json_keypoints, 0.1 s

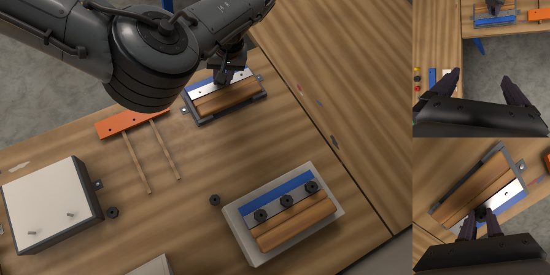R 491 -313 912, 0 0 -100, -88 48 0, 24. L 529 -16 1107, 13 -39 -91, -96 18 -21, 94. Base. Camera 225 -660 1552, 21 30 -93, 89 -46 5
{"right": {"points": [491.5, -312.8, 1032.1, 510.7, -323.3, 912.1, 471.8, -302.0, 912.2]}, "left": {"points": [514.1, 31.6, 1216.6, 474.5, -5.4, 1095.3, 583.9, -26.3, 1119.5]}, "base": [0.0, 0.0, 0.000]}

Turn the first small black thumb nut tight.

{"right": {"points": [491.7, -313.8, 1032.1, 497.1, -322.8, 912.2, 485.3, -306.4, 912.1]}, "left": {"points": [514.1, 31.0, 1216.5, 474.6, -6.0, 1095.2, 584.0, -26.9, 1119.5]}, "base": [0.2, 0.1, 0.000]}
